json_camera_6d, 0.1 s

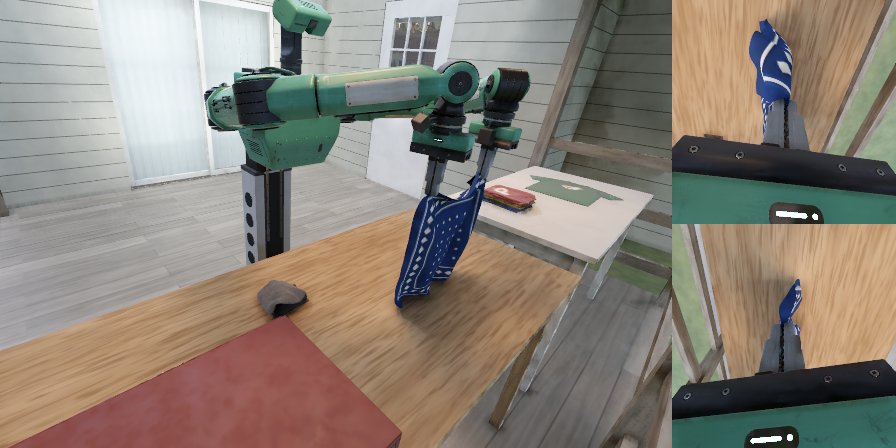R 203 -73 695, -7 89 45, -81 -31 50, 2. L 376 -132 849, -8 89 45, 65 38 -65, 2. Base. Camera 1391, 7 -90 -44
{"right": {"position": [0.203, -0.073, 0.695], "rotation": [-0.584, 0.330, -0.742, -0.809, -0.311, 0.499], "gripper": 0.002}, "left": {"position": [0.376, -0.132, 0.849], "rotation": [0.752, -0.241, 0.613, 0.654, 0.383, -0.652], "gripper": 0.002}, "base": [0.000, 0.000, 0.000]}

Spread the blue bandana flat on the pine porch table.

{"right": {"position": [0.195, -0.100, 0.650], "rotation": [-0.717, 0.265, -0.644, -0.693, -0.366, 0.621], "gripper": 0.005}, "left": {"position": [0.385, -0.158, 0.803], "rotation": [0.753, -0.245, 0.610, 0.654, 0.379, -0.655], "gripper": 0.001}, "base": [0.000, 0.000, 0.000]}
